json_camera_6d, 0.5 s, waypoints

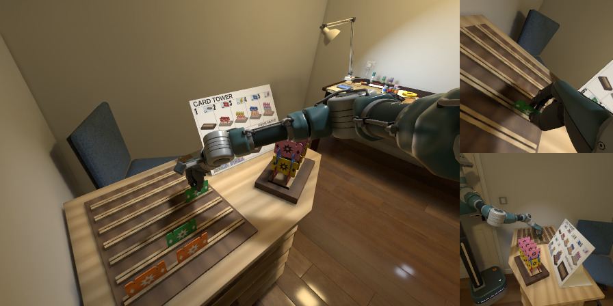R -109 109 687, -1 83 56, -64 -44 64, 6, tips 15 36 124, 24 56 125, 6 57 125, -10 41 66, -21 39 60. Base. Camera 544, 2 -83 -56
{"arm": {"position": [-0.109, 0.109, 0.687], "rotation": [-0.772, 0.345, -0.533, -0.635, -0.438, 0.636], "gripper": 0.006, "thumb": [0.015, 0.036, 0.124], "index": [0.024, 0.056, 0.125], "middle": [0.006, 0.057, 0.125], "ring": [-0.010, 0.041, 0.066], "little": [-0.021, 0.039, 0.060]}, "base": [0.000, 0.000, 0.000]}

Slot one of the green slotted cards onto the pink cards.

{"arm": {"position": [-0.109, 0.115, 0.690], "rotation": [-0.771, 0.347, -0.533, -0.636, -0.442, 0.633], "gripper": 0.000, "thumb": [0.016, 0.043, 0.123], "index": [0.023, 0.050, 0.124], "middle": [0.006, 0.051, 0.124], "ring": [-0.010, 0.041, 0.066], "little": [-0.021, 0.039, 0.059]}, "base": [0.000, 0.000, 0.000]}
